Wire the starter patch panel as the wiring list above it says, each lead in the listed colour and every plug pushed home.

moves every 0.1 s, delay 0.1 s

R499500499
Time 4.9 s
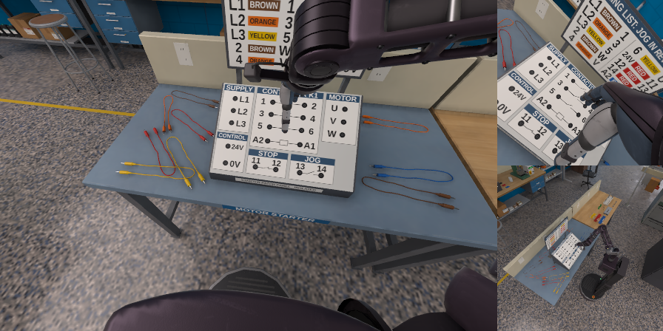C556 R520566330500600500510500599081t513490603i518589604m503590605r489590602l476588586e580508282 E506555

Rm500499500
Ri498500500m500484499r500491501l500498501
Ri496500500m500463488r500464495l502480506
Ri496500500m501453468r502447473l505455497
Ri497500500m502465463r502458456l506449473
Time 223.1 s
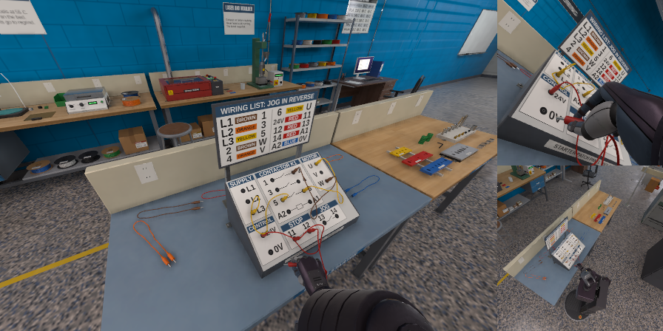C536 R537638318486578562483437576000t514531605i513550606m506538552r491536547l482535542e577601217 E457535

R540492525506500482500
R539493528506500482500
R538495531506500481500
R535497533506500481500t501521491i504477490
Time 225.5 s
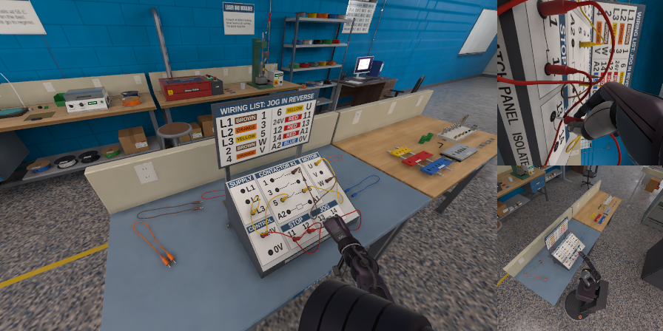C536 R577644360535550579438449559001t515530605i513550606m506538552r491536547l482535542e570622246 E457535

R497505502
R498504502
hold
hold
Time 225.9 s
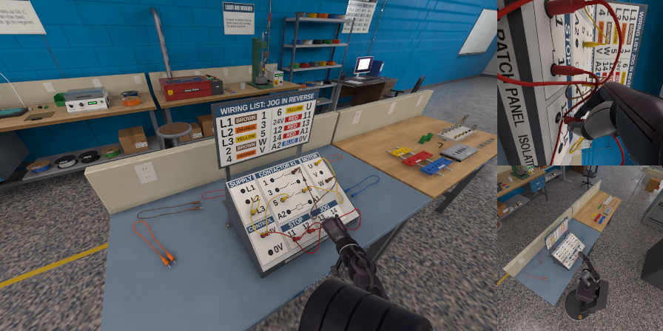C536 R576646361535550579438449559001t515530605i513550607m506538552r491536547l482535542e567624247 E457535

R498500500
hold
R498501501
R498502501
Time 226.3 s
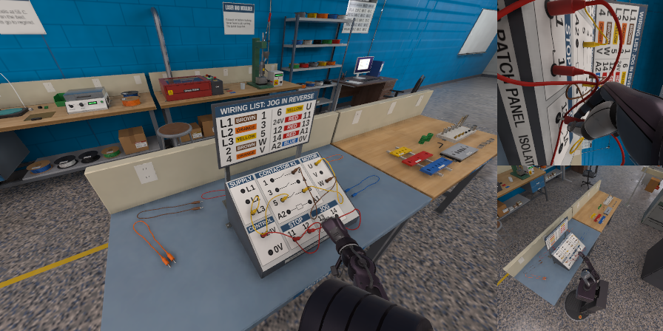C536 R576646361535550579438449559001t515530605i513550607m506538552r491536547l482535542e567624248 E457535

R498503502
R498504503t500514495i503484494
R497505503t500516494i503481493
R497506503t501518493i504479492
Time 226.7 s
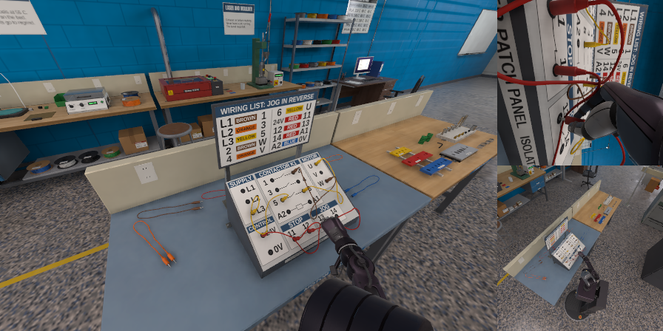C536 R576646362535550579438449559001t513530605i513550606m506538552r491536547l482535542e566625249 E457535

Rt502520492i504478491
Rt503522491i505476489
Rt503523490i505475488
hold
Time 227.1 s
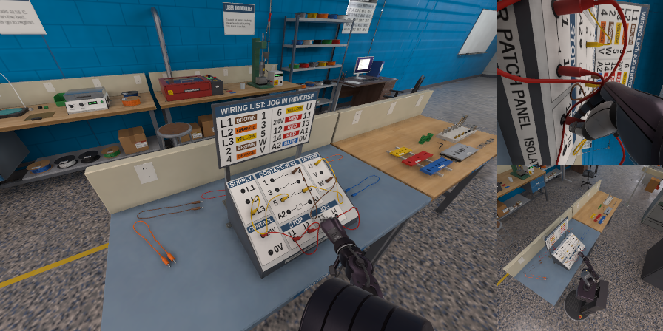C536 R576647362535550579438449559000t512531605i513550606m506538552r491536547l482535542e565626249 E457535

Ri505475489
hold
Rt503522491i505476489
R498500500t502515494i503483493m500500502r500500501l500500501
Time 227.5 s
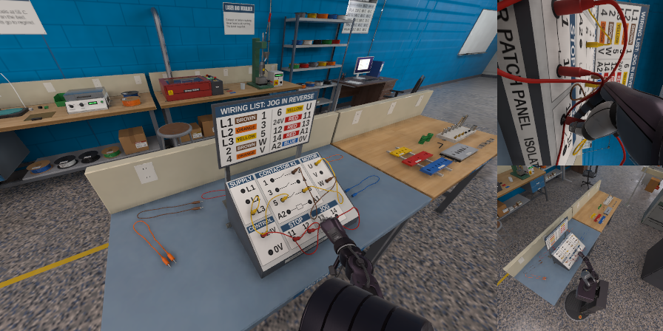C536 R576648362534550579438449559000t512531605i513550606m506538552r491536547l482535542e565626249 E457535

R498499500t501503498i501495497m500499506r500499505l500499502
R498498500t500490500i500508499m500498507r500499506l501498504
R500496499499499500500t500489500i500509499m500499507r500499504l500499504
R503489497495496505500t500489500i500510500
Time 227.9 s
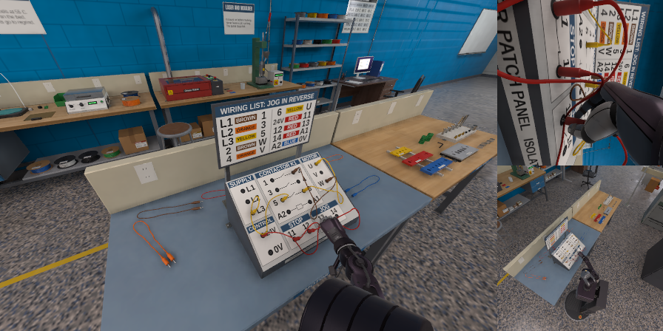C536 R575647361534550579438449559006t513526604i513553605m506536559r491535552l482533546e565626248 E457535

R505485495491493510500t500495500i499504500r500500502l500500501
R506485494488491513500t500499500m500501501l501500501
R506490494488490513500t500501500i500499500l501500501
R506495495488490513500r500500502l500500501
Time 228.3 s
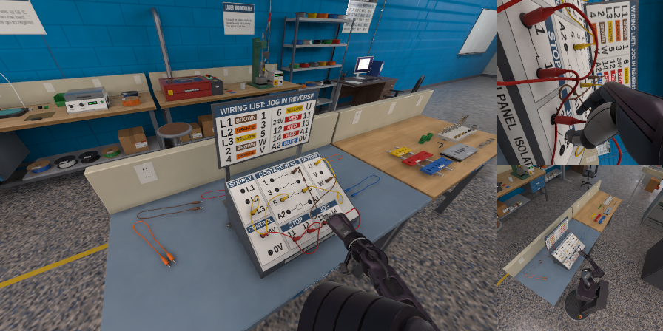C536 R577643359519564574439449560017t513519605i512560605m506536562r491534554l482533548e581613249 E457535

R505500496489490512500l500500501e510491510
R506503497489490512500l500500501e507494513
R505504498490492511500r500499501e505495514
R503503499494495507500
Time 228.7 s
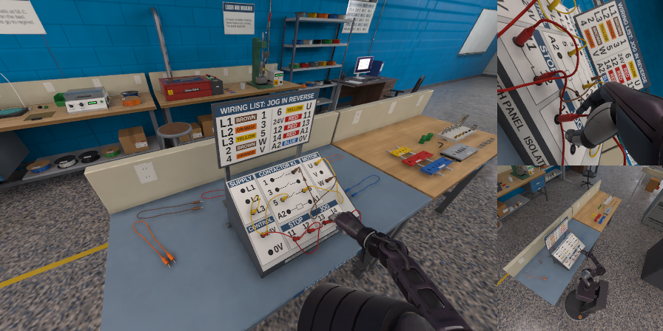C536 R580643357497577564439448560016t513520605i513559605m506537562r491534555l482533549e587607252 E457535

R499504500
R497507503
R496510505
R496512506i500499500m499500501
